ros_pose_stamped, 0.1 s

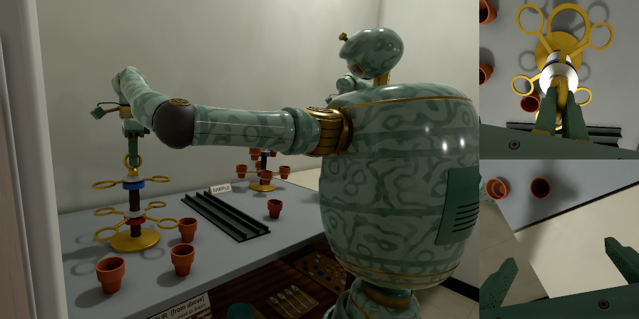R 453 -298 317, 1 0 -100, 100 0 1, 110. L 417 596 246, 1 0 -100, 100 -5 1, 9. Base. Camera -361 701 408, 85 -49 -20, -49 -87 4
right_pose: {position: {x: 0.4527, y: -0.2983, z: 0.3171}, orientation: {x: 0.706, y: 0.708, z: 0.003, w: 0.004}}
right_gripper: {position: 0.1100}
left_pose: {position: {x: 0.4170, y: 0.5956, z: 0.2455}, orientation: {x: 0.724, y: 0.690, z: 0.003, w: 0.001}}
left_gripper: {position: 0.0086}
base: {forward: 0.0000, left: 0.0000, turn_left: 0.000}

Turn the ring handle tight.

right_pose: {position: {x: 0.4534, y: -0.2980, z: 0.3169}, orientation: {x: 0.706, y: 0.708, z: 0.003, w: 0.003}}
left_pose: {position: {x: 0.4180, y: 0.5965, z: 0.2450}, orientation: {x: 0.884, y: 0.468, z: 0.002, w: -0.001}}
left_gripper: {position: 0.0000}
base: {forward: 0.0001, left: 0.0000, turn_left: 0.000}
